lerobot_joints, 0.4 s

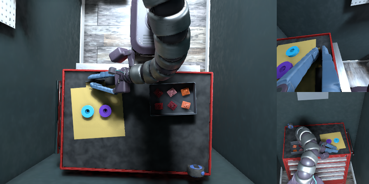R joints 25 27 -25 21 -63 20 -16, 524 -307 21, 7 -89 -45, -100 -8 1, 16. Torso joints 424. Camera 584 -50 1039, -1 -5 -100, -2 100 -5
{"j1.pos": 25.4, "j2.pos": 26.8, "j3.pos": -24.8, "j4.pos": 21.1, "j5.pos": -62.9, "j6.pos": 20.5, "j7.pos": -15.7, "grip.pos": 14, "t1.pos": 423.7}

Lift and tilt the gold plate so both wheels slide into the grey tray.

{"j1.pos": 27.6, "j2.pos": 29.6, "j3.pos": -25.8, "j4.pos": 19.4, "j5.pos": -67.1, "j6.pos": 24.9, "j7.pos": -13.5, "grip.pos": 14, "t1.pos": 423.6}
